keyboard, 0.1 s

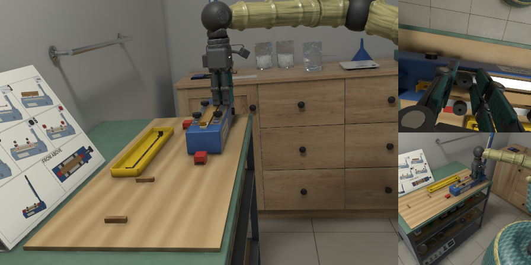R 47 251 1216, 0 100 0, -30 0 -95, 31. Base. Camera 353, -3 28 96, 100 10 0

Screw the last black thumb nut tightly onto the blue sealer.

> q1 x19
